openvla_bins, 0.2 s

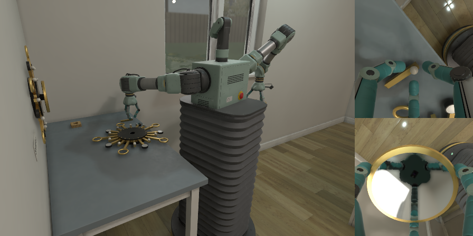R 579 -119 1630, -1 94 35, -70 25 -67, 137, tips 0 -79 147, 65 38 148, -66 39 147. L -323 -12 1556, -1 94 35, 94 -11 32, 33, tips 0 24 146, 21 -12 146, -22 -13 146. Base. Camera 1404, 1 -94 -35

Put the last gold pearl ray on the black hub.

128 128 128 128 128 128 219 128 128 128 128 128 128 128 128 128 128 130 130 128 128 128 47 128 126 128 127 129 128 129 128 128 128 128 128
